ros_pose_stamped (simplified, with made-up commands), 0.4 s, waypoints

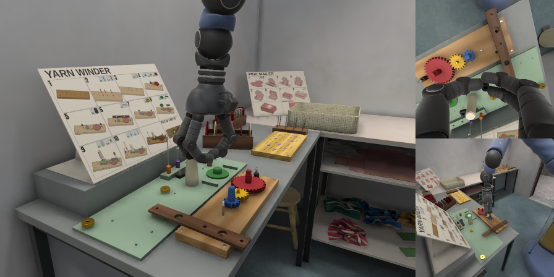R 559 -564 137, 4 5 -100, 58 81 7, 1, tips 0 -14 158, 15 3 158, -15 16 160. Base. Camera 320 -13 373, 38 -88 -29, -92 -39 0
pose: {position: {x: 0.5589, y: -0.5641, z: 0.1374}, orientation: {x: 0.305, y: 0.952, z: 0.031, w: 0.011}}
gripper: {position: 0.0014}
thumb: {thumb_x: 0.0000, thumb_y: -0.0144, thumb_z: 0.1583}
index: {index_x: 0.0152, index_y: 0.0027, index_z: 0.1578}
middle: {middle_x: -0.0152, middle_y: 0.0163, middle_z: 0.1602}
base: {forward: 0.0000, left: 0.0000, turn_left: 0.000}

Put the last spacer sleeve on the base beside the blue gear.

pose: {position: {x: 0.5049, y: -0.5305, z: 0.0888}, orientation: {x: 0.390, y: 0.920, z: 0.031, w: 0.012}}
gripper: {position: 0.0000}
thumb: {thumb_x: 0.0000, thumb_y: -0.0096, thumb_z: 0.1559}
index: {index_x: 0.0152, index_y: 0.0022, index_z: 0.1578}
middle: {middle_x: -0.0152, middle_y: 0.0088, middle_z: 0.1571}
base: {forward: -0.0001, left: 0.0001, turn_left: 0.000}
